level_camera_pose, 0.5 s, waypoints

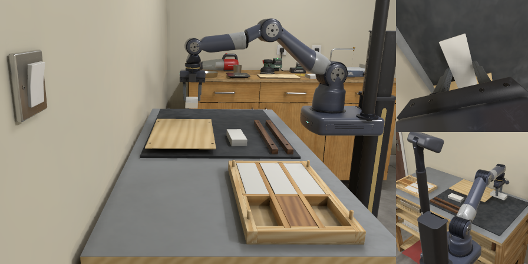R -24 302 1644, -2 100 1, 100 2 1, 52. Base. Camera 409, 0 27 96, 100 -1 0
R494576661498600501600502501052 B500500500

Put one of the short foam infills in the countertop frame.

R515577618494600503600506501048
